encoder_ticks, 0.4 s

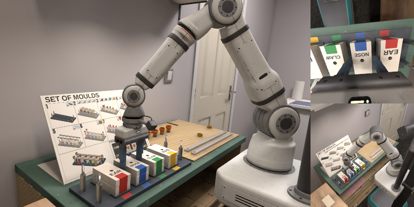R joints -46 29 114 1 37 -136, 394 345 952, -1 0 -100, -2 100 0, 64. Torso joints 545. Base. Camera -123 848 1286, 64 -75 -18, -75 -66 6
1527,2377,3344,2054,2473,502,64,545,0,0,2048

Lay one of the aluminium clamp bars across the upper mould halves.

1591,2291,3385,2054,2517,531,64,545,0,0,2048
